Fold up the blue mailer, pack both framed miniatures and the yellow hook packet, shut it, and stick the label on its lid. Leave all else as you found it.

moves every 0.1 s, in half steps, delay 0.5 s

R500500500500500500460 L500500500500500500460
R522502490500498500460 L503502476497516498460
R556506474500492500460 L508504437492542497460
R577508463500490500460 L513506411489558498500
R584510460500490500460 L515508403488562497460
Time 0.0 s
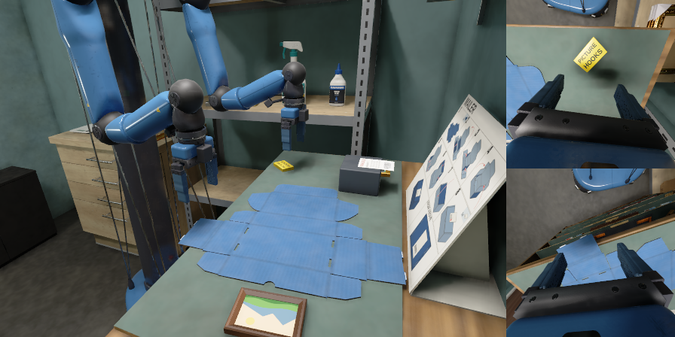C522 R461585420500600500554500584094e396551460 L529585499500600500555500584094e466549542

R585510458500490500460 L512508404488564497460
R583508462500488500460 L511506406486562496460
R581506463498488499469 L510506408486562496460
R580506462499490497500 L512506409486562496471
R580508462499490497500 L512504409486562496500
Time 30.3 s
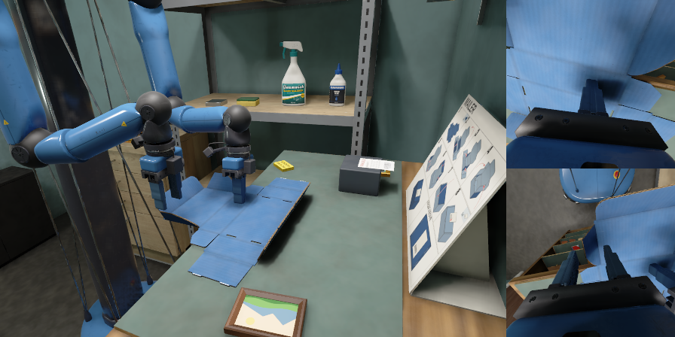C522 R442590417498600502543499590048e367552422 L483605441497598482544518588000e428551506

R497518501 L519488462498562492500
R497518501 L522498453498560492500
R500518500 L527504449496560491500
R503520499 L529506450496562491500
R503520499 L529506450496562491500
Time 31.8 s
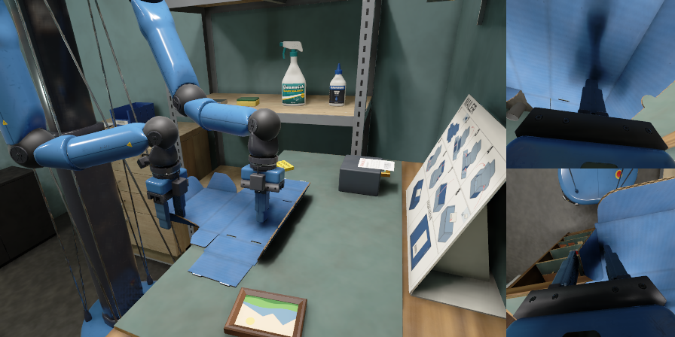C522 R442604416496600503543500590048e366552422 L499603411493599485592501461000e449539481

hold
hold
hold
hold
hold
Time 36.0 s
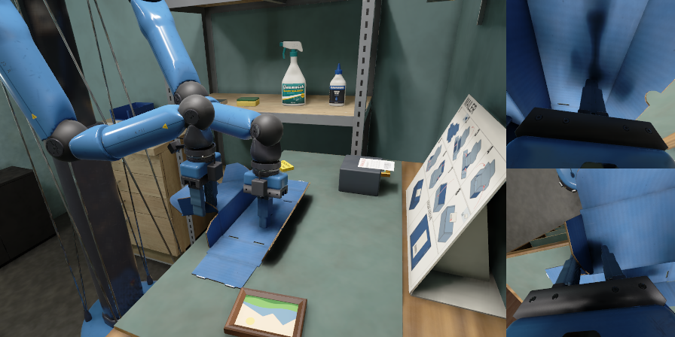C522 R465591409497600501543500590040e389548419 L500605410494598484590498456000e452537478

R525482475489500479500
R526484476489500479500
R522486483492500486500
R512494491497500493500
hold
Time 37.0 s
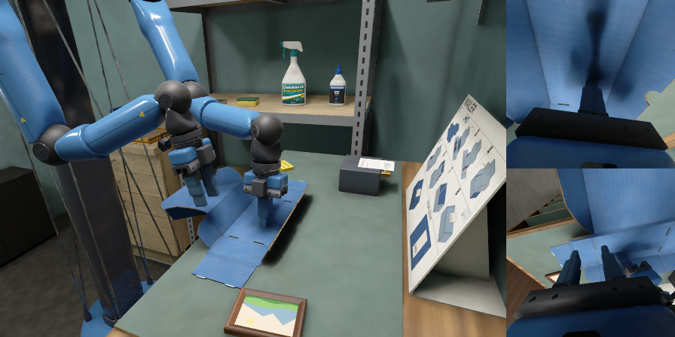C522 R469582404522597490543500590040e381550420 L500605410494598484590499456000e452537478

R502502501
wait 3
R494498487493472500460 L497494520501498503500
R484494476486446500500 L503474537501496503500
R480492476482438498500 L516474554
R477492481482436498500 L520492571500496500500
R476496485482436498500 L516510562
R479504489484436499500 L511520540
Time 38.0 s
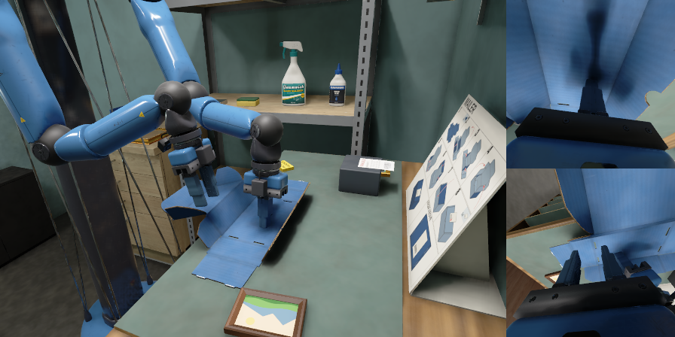C522 R468583404522597489543500590040e381550420 L500605410494598484590499456000e452537478

R479512492484436499500 L507526519
R479518496482436498500 L504526505502498501500
R478522501482436498500 L500518500
R481524505484436499500
R483526504484436499500
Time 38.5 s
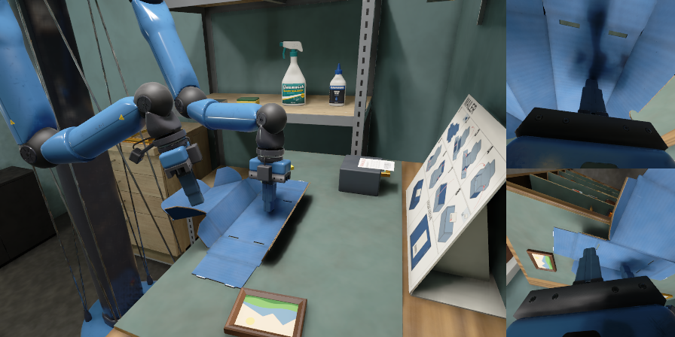C522 R463581398529595489488515598000e372551421 L504602424493598484591499458000e449542487

R488530504484440499500
R499544502487456499500
R514558500493474500500
R532560494497488501500
R546548486
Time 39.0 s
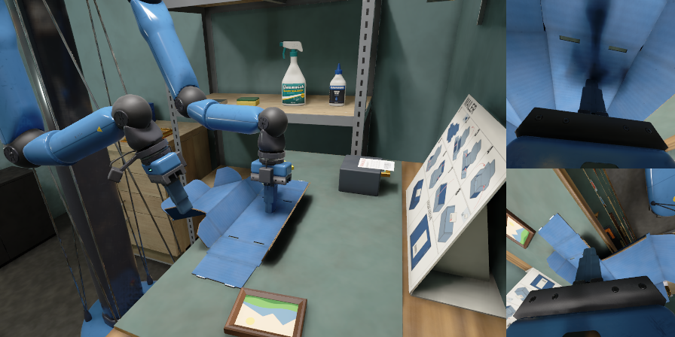C522 R457586398536593494434529569000e362552423 L504605426494599484591499459000e449542488

R560516479
R570484475
R576472488
R575474511
R563482539
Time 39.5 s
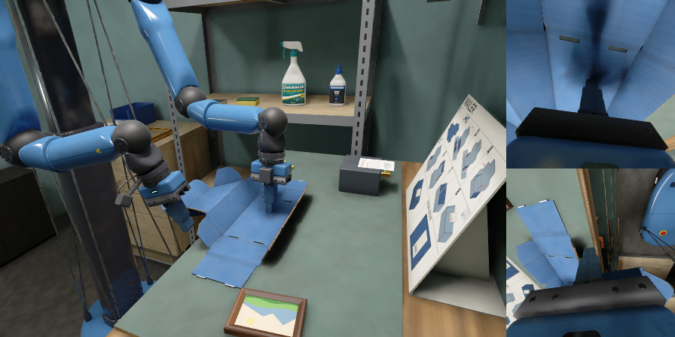C522 R458598398538593498415535539000e361552423 L504605426493599485591500459000e449542488

R545492561
R519506568
R499514563500500500500
R494512536
R503504507
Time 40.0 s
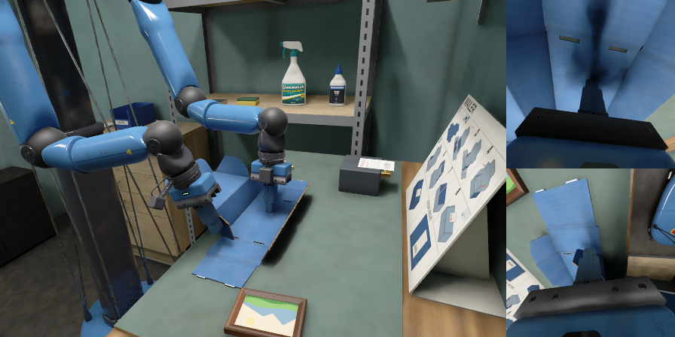C522 R476596396537593498415535539000e378550418 L504605426493599485591500459000e449542488

R527498479502500504500
R547492458504500509500
R547474442507500511500
R541458429506500513500
R534456415506500513500
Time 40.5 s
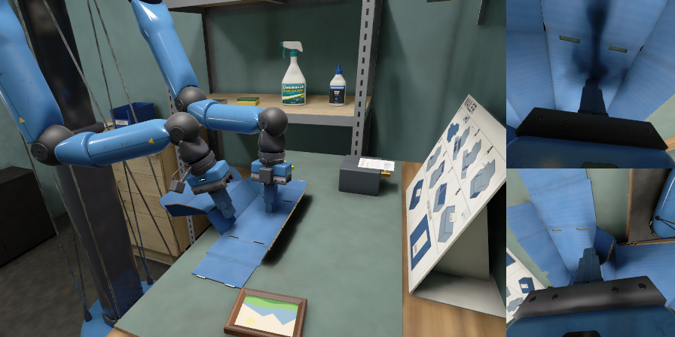C522 R480597411538593498415536539000e379550421 L504605426493599484591500459000e449542488

R534464408506500513500
R549482413506500513500
R566500423505500515500
R567522445504500512500
R559540466502500508500
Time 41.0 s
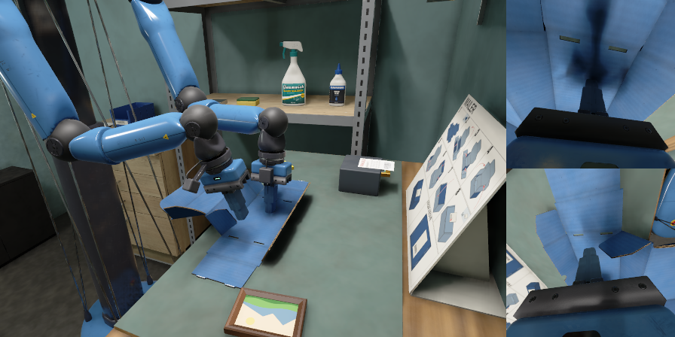C522 R489591399531595501413527540000e395546415 L504605426493599485591500459000e449542488

R536556484
R511566502500500500500
R477548519
R447512528
R438496544
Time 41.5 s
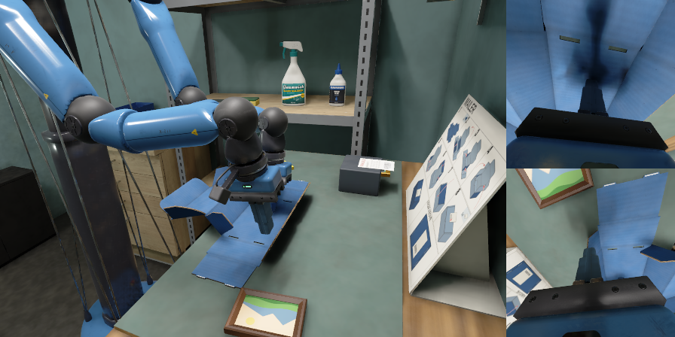C522 R503588378519598507410514541000e418531402 L504605426493599485591500459000e449542488

R449492560
R476494572
R506498577
R533502568
R553508547
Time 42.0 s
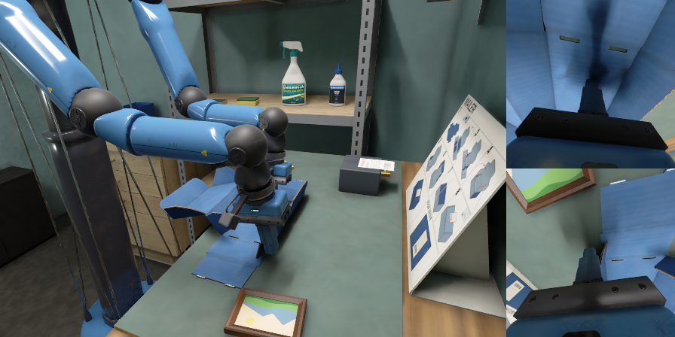C522 R501598379517598508410513541000e417531402 L504605426493599485591500459000e449542488

R546508524
R523504509
R488504516504500505500 L505490503498500499500
R455504535511500512500 L511446512498500496500
R450518542512500515500 L523410519497500493500
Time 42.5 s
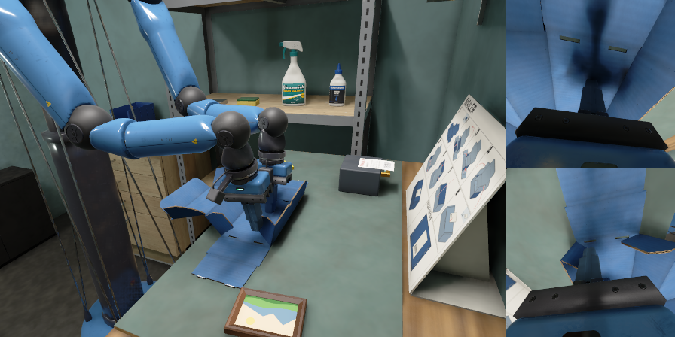C522 R497597397517598507410513541000e410538411 L504605426493599485591500459000e449542488

R467538534510500511500 L531404526500500493500
R484544518506500506500 L550432533500500493500
R496538507 L576470540500500493500
R502524501 L595498545500500493500
R501520498 L601506546500500493500
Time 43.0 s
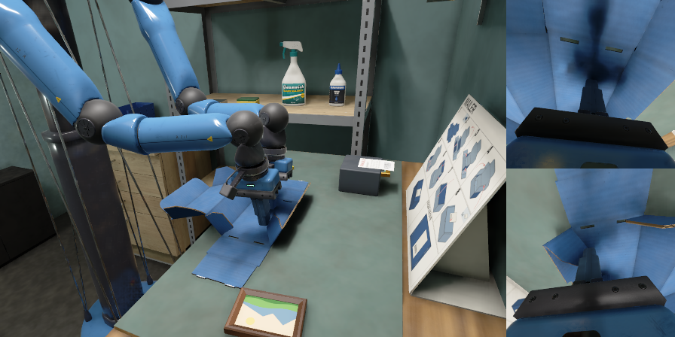C522 R499598404513599511409507541000e413537413 L506600427494599484591498459000e448543489

L576506533
L537504513499500497500
hold
hold
hold
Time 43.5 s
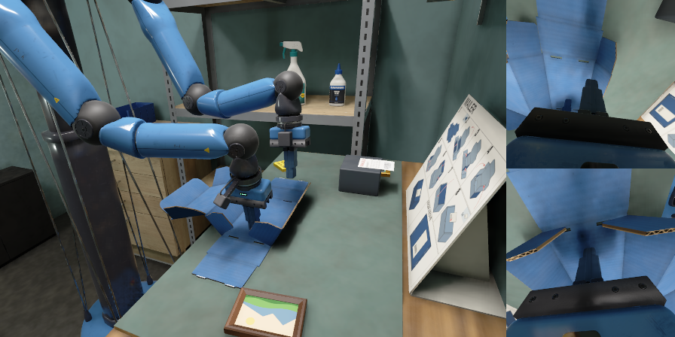C522 R494605409508598515409501542000e412537414 L522586437502598483591491459000e456540491

hold
hold
L507506497
hold
L505504496
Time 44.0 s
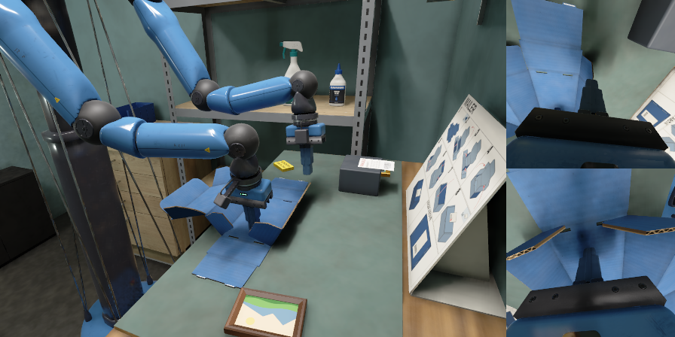C522 R494605409507599515409500542000e412537414 L531586442504598482591489459000e461538491

hold
hold
L531524507501500498500
L551546513
L532562508
L498564503
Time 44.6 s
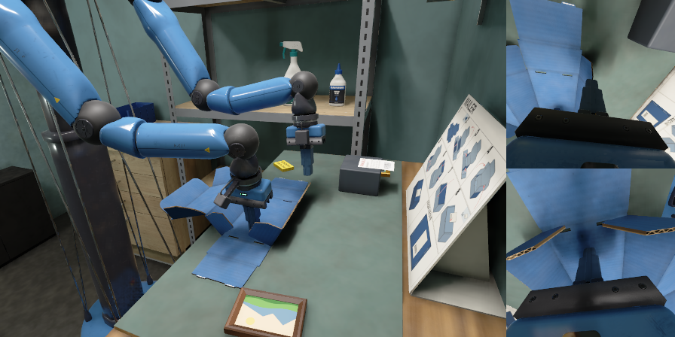C522 R494605409507599515409500542000e412537414 L532587442504598482591489459000e461538491

L461538514
L435504521
L424492509
L425492489500500500500
L438494459
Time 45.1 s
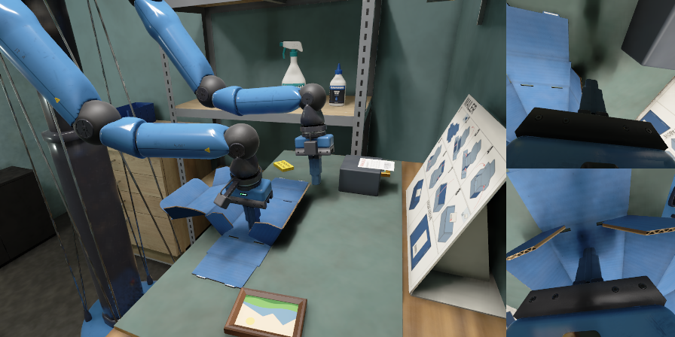C522 R494605409507599515409500542000e412537414 L538597444505598483590488459000e465535491

L457498436
L488504429
L509510435
L514508459
L505502489
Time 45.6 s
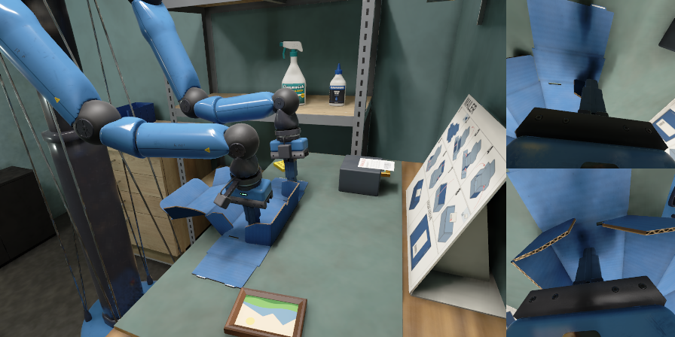C522 R494605409507599515409500542000e412537413 L519597445506598482590487459000e450544496

L484496518498500496500
L464488539497500493500
L464470555495500492500
L471454569495500490500
L477458582495500490500
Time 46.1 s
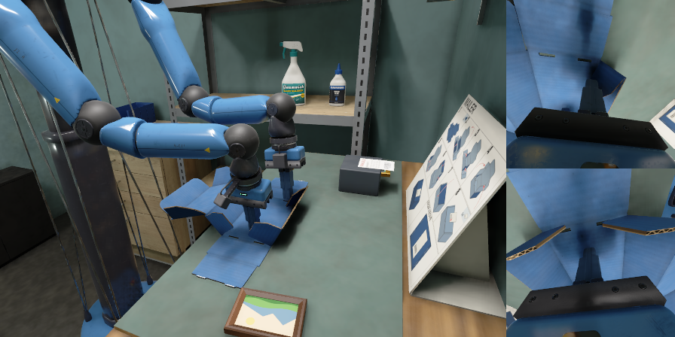C522 R494605409507599515409500542000e412537414 L517597430505598483590488459000e451542490

L476470589496500491500
L458488580496500491500
L438504570496500488500
L425516560496500488500
L425526550496500491500
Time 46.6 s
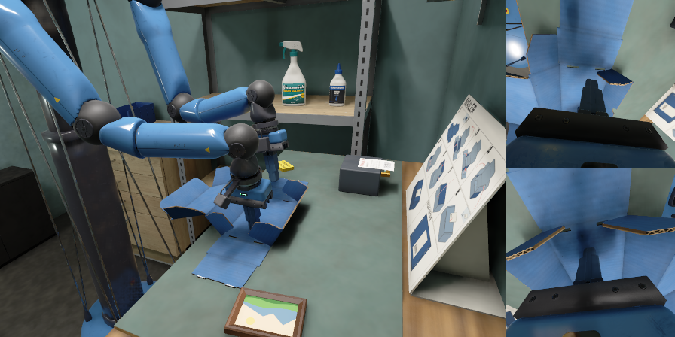C522 R494605409507599515409500542000e413537414 L508589445514597479589479460000e439548500

L452548524497500493500
L488566500
L521560485500500500500
L545542476
L559510469500500500500
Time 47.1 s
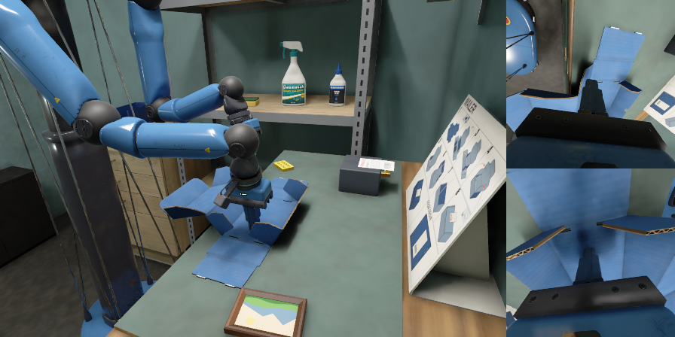C522 R494605409507599515409500542000e412537414 L492588465524594474586467461000e415552518

L564482462
L555474449
L538476434
L510484426
L483496428
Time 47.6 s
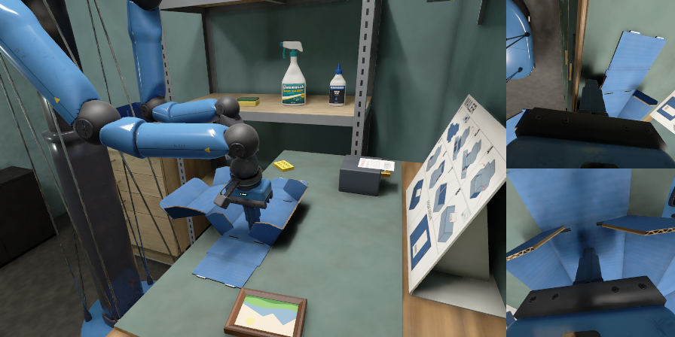C522 R494605409507599515409500542000e412537414 L493601463526593473585465462000e409551521

L462508444
L455514463
L471512482
L497506493499498502500
L531498491499482506500
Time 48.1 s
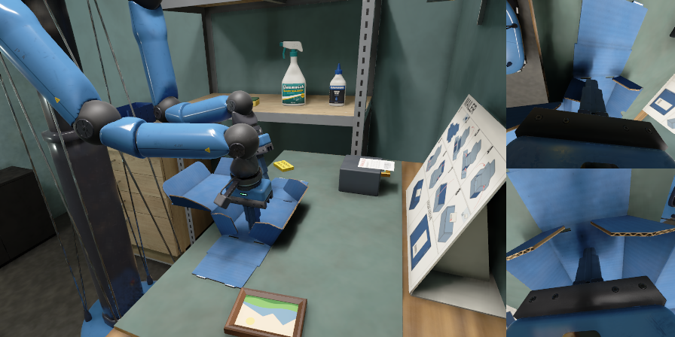C522 R494605409507599515409500542000e412537414 L501595448526593473585465462000e423551512

L556490485501464510500
L562470491500450514500
L554452503499444516500
L549450523501442517500
L544464543501440517500
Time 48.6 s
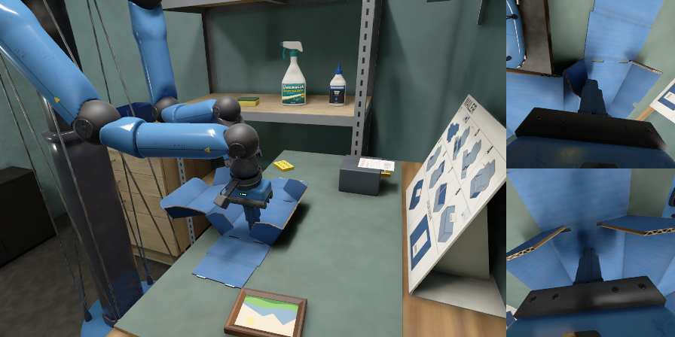C522 R494605409508599515409501542000e412537414 L495597441526593473587465464000e422552512

L541488563501438517500
L542508576501438517500
L543518583501440517500
L543522583501440517500
L540532576501440517500
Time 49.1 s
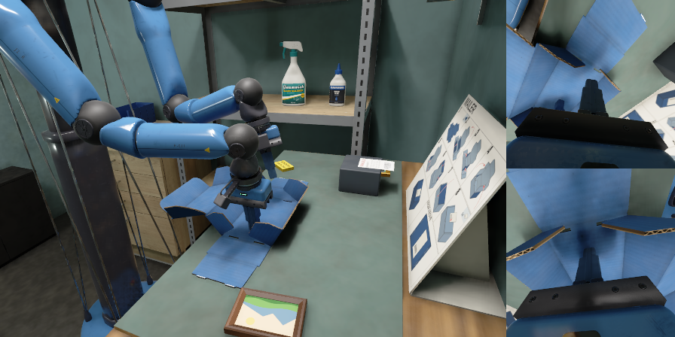C522 R494605409507599515409500542000e412537414 L509586443523596486597478511000e435549501

L537544570501440517500
L533556565501440517500
L529560556500444514500
L518540532502466508500
L508514510501488503500
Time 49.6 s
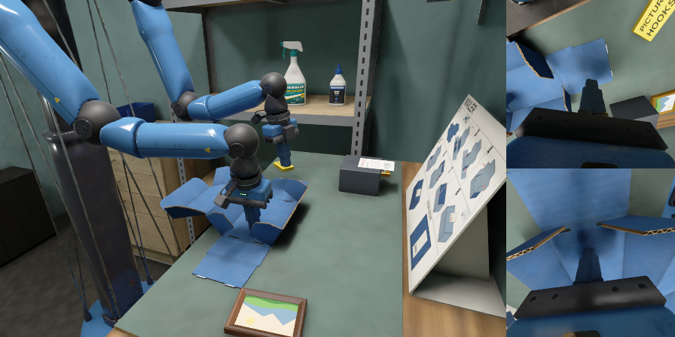C522 R494605409507599515409500542000e412537414 L520589465512599497576493564000e443547502

hold
hold
hold
hold
R500494496497500501500 L504502498
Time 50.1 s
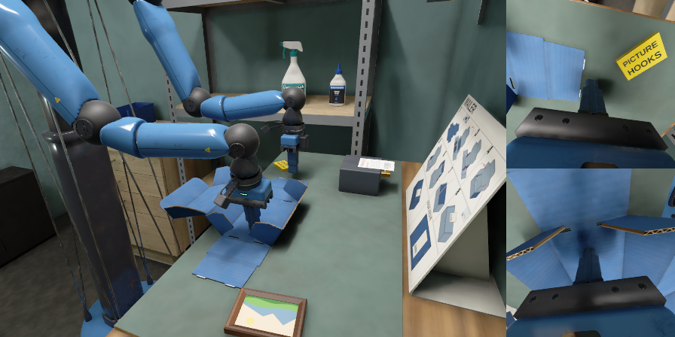C522 R494605409507599515409500542000e412537414 L526601479500600500541500591000e451545504

R500466493493500503500
R503444492492500502500
R497436493491498499500
R494436494490498501500
R493440489490500501540
